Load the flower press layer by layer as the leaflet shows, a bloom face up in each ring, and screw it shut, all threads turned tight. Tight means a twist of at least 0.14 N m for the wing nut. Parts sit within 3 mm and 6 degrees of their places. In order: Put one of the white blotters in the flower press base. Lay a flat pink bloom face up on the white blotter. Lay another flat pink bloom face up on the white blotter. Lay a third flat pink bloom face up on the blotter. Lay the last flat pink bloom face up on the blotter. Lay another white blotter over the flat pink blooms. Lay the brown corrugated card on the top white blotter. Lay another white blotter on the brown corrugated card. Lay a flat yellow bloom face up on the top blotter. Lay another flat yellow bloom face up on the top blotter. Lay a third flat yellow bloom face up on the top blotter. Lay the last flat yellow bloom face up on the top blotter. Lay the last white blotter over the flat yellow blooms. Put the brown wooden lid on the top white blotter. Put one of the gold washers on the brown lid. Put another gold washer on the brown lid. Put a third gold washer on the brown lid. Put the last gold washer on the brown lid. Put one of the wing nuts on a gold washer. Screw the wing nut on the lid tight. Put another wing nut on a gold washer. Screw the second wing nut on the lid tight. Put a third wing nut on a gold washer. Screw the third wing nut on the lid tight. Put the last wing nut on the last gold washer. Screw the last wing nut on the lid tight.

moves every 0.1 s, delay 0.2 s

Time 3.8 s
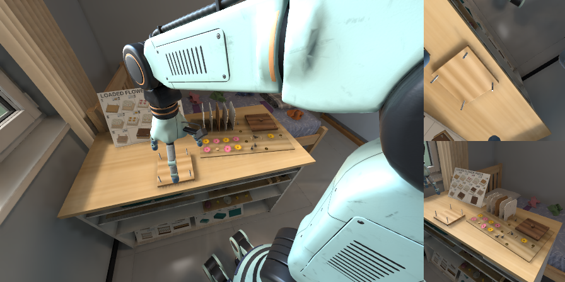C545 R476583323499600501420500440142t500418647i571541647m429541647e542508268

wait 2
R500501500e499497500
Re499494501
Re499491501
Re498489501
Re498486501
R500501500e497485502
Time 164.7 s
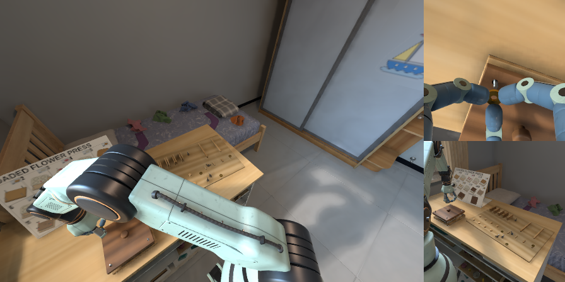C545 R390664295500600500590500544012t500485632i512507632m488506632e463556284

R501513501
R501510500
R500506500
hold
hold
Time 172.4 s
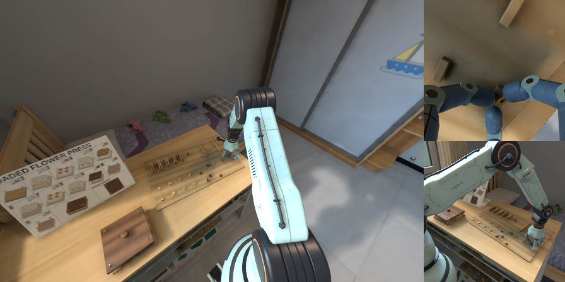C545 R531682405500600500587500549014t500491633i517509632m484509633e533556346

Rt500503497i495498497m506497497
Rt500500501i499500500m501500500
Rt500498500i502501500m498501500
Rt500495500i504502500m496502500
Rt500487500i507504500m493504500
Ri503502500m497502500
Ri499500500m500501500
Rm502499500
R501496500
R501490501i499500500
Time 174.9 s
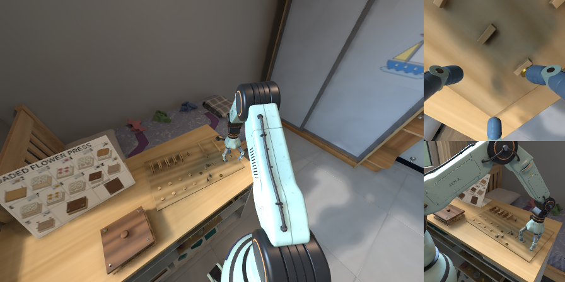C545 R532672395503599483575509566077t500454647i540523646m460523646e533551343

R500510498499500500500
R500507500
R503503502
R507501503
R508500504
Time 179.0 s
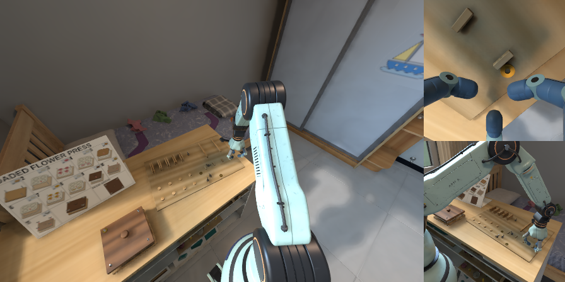C545 R538676401500600499572500570031t500475633i519511633m480511633e537550343

R500500501t500501499i499499499m501499499
Rt500504499i498498499m502499499
R500500500500498500500t500497501i508504502m492505502
R499501501500491500500
R497501503500484500500i507504501
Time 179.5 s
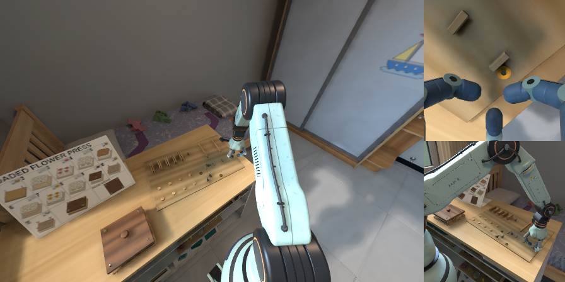C545 R538676401500600500571500570025t500477632i516509631m484509631e537550343

R497501504500481500500
R497503504500483500500t500499500
R498510502500490500500
R500517501
R500518500
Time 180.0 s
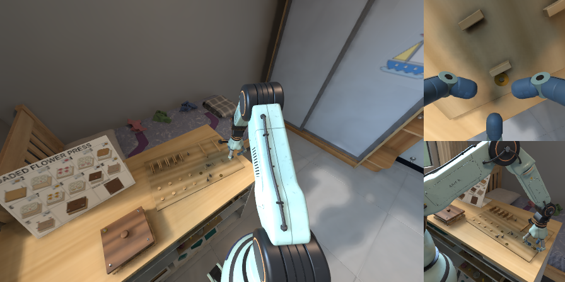C545 R536677403500600500549500587040t500472633i524514633m476514633e536551344

R500515500t500506500i496498500m505497500
R500509500
Ri496498500
Rt500503500i496498500m504498500
Rm504498500
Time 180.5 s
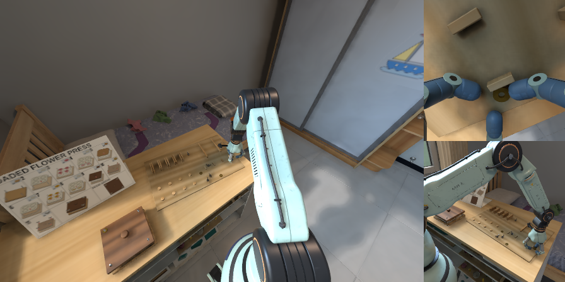C545 R536684403500600500548500588031t500477632i521512632m480512632e536557347

Rt500502500i496498500m504498500
Rt500503501i496498501m504498501
Rt500503501m504498501
Rt500504501i496498501m504498501
Rt500504500i496498500m504497500
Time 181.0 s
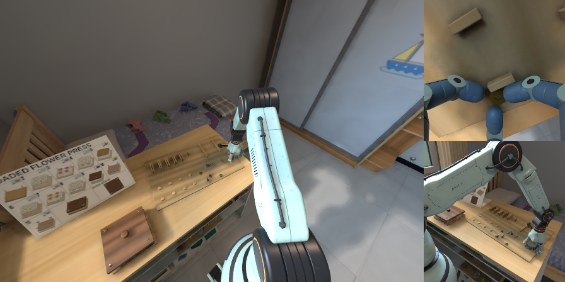C545 R536684403500600500548500588020t500481632i516509632m486509632e536557347

Rt500504500i496498500m504497500
Rt500504500i501500500m500499500
R500502499t500502500m500501500
Rt500501499i496498498m504498498
Rt500502498i494497497m505497497
hold
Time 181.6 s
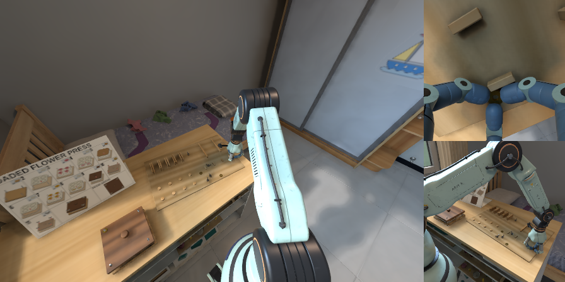C545 R536684403500600500548500588013t500486632i514508632m489507632e536556347

hold
R499490498
R495480494
R483481480m506497496
R471488465t500503498i494497496m507497496
R463492457
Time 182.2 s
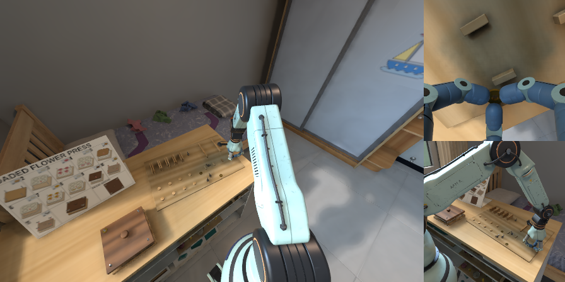C545 R535679401500600500548500588012t500486632i513507632m489506633e535553344

R461493454t500504497i492497495m508496494
R460494453
R460494453t500505496i490496494m509495493
R461494454
R462495455
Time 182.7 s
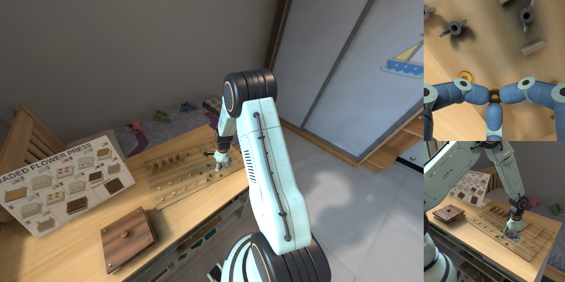C545 R514675376501600501548499588012t500486632i513507632m489506632e524540333

R461495454
R460494453
R461494454
R460494454
R460495455
